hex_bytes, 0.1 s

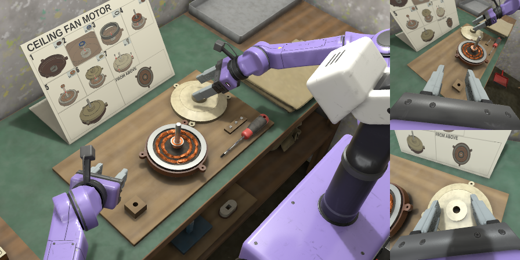R 94 1025 1056, -72 68 11, 15 0 99, 64. L -116 897 639, 19 55 81, 98 -1 -22, 46. Base. Camera 1924, 6 75 65, 100 -8 0

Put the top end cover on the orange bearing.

7E97FF81680080080050E800800800800800800830800800800
